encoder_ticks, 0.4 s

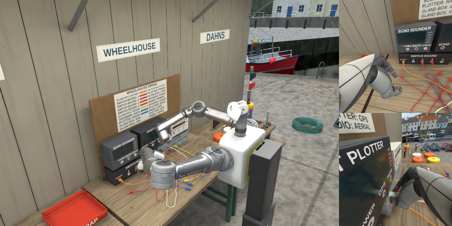R joints 102 19 -110 64 -108 87 -5, 756 -73 182, 63 -5 -78, -7 -100 0, 5, tips 16 36 134, 17 64 135, 7 49 67, -11 47 60. L joints 104 109 -111 131 -116 41 -90, 489 357 252, 18 -38 -91, -90 -43 1, 16, tips 15 -28 134, 16 -74 136, 6 -47 80, -11 -43 71. Torso joints 784. Base. Camera -454 1193 1168, 61 -69 -38, -76 -65 -3
3208,2264,791,2774,818,3038,1992,5,16,36,134,17,64,135,7,49,67,-11,47,60,3229,3290,782,3533,728,2512,1027,16,15,-28,134,16,-74,136,6,-47,80,-11,-43,71,784,0,0,2048

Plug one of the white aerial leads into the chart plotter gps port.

3209,2265,791,2774,816,3037,1993,8,16,33,134,18,66,135,7,49,68,-11,47,59,3229,3292,783,3535,729,2513,1026,16,15,-28,134,16,-74,135,6,-47,80,-11,-43,71,784,0,0,2048
